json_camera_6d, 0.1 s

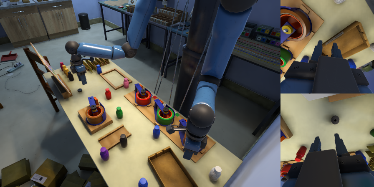R -368 -82 1014, 1 76 65, -62 -51 60, 42. L 193 239 643, 0 76 65, -37 61 -70, 29. Base. Camera 694, 0 -75 -66
{"right": {"position": [-0.368, -0.082, 1.014], "rotation": [-0.782, 0.414, -0.466, -0.623, -0.506, 0.596], "gripper": 0.042}, "left": {"position": [0.193, 0.239, 0.643], "rotation": [0.929, 0.240, -0.281, -0.369, 0.608, -0.703], "gripper": 0.029}, "base": [0.000, 0.000, 0.000]}

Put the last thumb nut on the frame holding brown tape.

{"right": {"position": [-0.404, -0.066, 1.037], "rotation": [-0.681, 0.486, -0.548, -0.732, -0.446, 0.514], "gripper": 0.042}, "left": {"position": [0.193, 0.239, 0.643], "rotation": [0.930, 0.239, -0.281, -0.369, 0.608, -0.703], "gripper": 0.029}, "base": [0.000, 0.000, 0.000]}
